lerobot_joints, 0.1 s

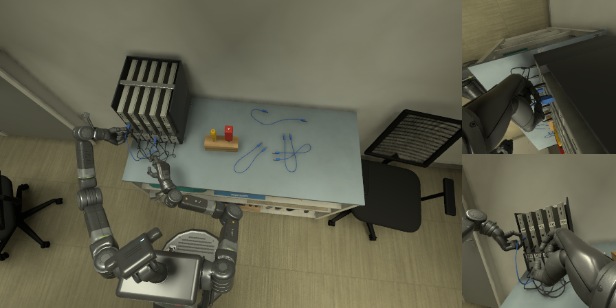R joints 58 5 -67 108 -17 -55 108, 499 198 191, 39 84 -38, 84 -16 52, 12, tips 17 28 106, 18 66 107, 6 44 75, -10 40 66, -21 39 60. L joints 77 39 -23 56 78 -97 120, 667 333 194, 46 -86 -21, 4 -21 98, 0, tips 16 -37 105, 19 -52 108, 7 -45 63, -10 -42 56, -22 -42 51. Torso joints 194. Base. Camera 153 -239 1354, 35 3 -93, 10 -99 1
{"right_j1.pos": 57.6, "right_j2.pos": 4.8, "right_j3.pos": -66.6, "right_j4.pos": 108.2, "right_j5.pos": -17.5, "right_j6.pos": -55.5, "right_j7.pos": 107.8, "right_grip.pos": 12, "right_thumb_x.pos": 17.1, "right_thumb_y.pos": 27.8, "right_thumb_z.pos": 106.5, "right_index_x.pos": 17.6, "right_index_y.pos": 65.7, "right_index_z.pos": 107.4, "right_middle_x.pos": 5.9, "right_middle_y.pos": 43.7, "right_middle_z.pos": 74.8, "right_ring_x.pos": -10.1, "right_ring_y.pos": 40.1, "right_ring_z.pos": 65.8, "right_little_x.pos": -21.2, "right_little_y.pos": 38.7, "right_little_z.pos": 59.6, "left_j1.pos": 76.6, "left_j2.pos": 39.2, "left_j3.pos": -23.0, "left_j4.pos": 55.6, "left_j5.pos": 77.9, "left_j6.pos": -96.6, "left_j7.pos": 120.3, "left_grip.pos": 0, "left_thumb_x.pos": 16.1, "left_thumb_y.pos": -36.7, "left_thumb_z.pos": 105.2, "left_index_x.pos": 19.1, "left_index_y.pos": -51.7, "left_index_z.pos": 107.6, "left_middle_x.pos": 6.8, "left_middle_y.pos": -45.0, "left_middle_z.pos": 62.5, "left_ring_x.pos": -10.0, "left_ring_y.pos": -42.4, "left_ring_z.pos": 56.0, "left_little_x.pos": -21.8, "left_little_y.pos": -41.6, "left_little_z.pos": 51.1, "t1.pos": 194.4, "forward.pos": 0.0, "left.pos": 0.0, "turn_left.pos": 0.0}

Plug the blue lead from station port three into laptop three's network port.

{"right_j1.pos": 57.6, "right_j2.pos": 4.8, "right_j3.pos": -66.6, "right_j4.pos": 108.2, "right_j5.pos": -17.4, "right_j6.pos": -55.4, "right_j7.pos": 107.8, "right_grip.pos": 12, "right_thumb_x.pos": 17.1, "right_thumb_y.pos": 27.7, "right_thumb_z.pos": 106.5, "right_index_x.pos": 17.5, "right_index_y.pos": 66.1, "right_index_z.pos": 107.8, "right_middle_x.pos": 5.6, "right_middle_y.pos": 43.7, "right_middle_z.pos": 75.2, "right_ring_x.pos": -10.1, "right_ring_y.pos": 40.0, "right_ring_z.pos": 65.8, "right_little_x.pos": -21.3, "right_little_y.pos": 39.2, "right_little_z.pos": 59.2, "left_j1.pos": 76.3, "left_j2.pos": 39.5, "left_j3.pos": -22.7, "left_j4.pos": 56.3, "left_j5.pos": 78.1, "left_j6.pos": -96.6, "left_j7.pos": 120.5, "left_grip.pos": 0, "left_thumb_x.pos": 18.8, "left_thumb_y.pos": -47.5, "left_thumb_z.pos": 99.8, "left_index_x.pos": 21.2, "left_index_y.pos": -40.2, "left_index_z.pos": 99.9, "left_middle_x.pos": 6.8, "left_middle_y.pos": -45.1, "left_middle_z.pos": 62.5, "left_ring_x.pos": -10.1, "left_ring_y.pos": -42.7, "left_ring_z.pos": 55.7, "left_little_x.pos": -21.2, "left_little_y.pos": -40.8, "left_little_z.pos": 51.7, "t1.pos": 194.4, "forward.pos": 0.1, "left.pos": 0.0, "turn_left.pos": 0.0}
